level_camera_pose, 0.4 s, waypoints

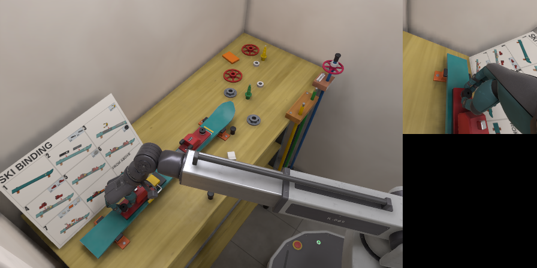R -245 941 441, 0 100 0, -94 0 -34, 19, tips 15 29 122, 24 64 123, 7 63 123, -8 32 78, -18 32 70. Base. Camera 1019, 0 79 61, 100 0 0
R439735360500600500406500466019t500500500i500500500m500500500r500500500l500500500 B500500500

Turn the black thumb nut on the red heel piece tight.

R439735360500600500406500466001t502517493i499491498m499489495r500499496l501499496
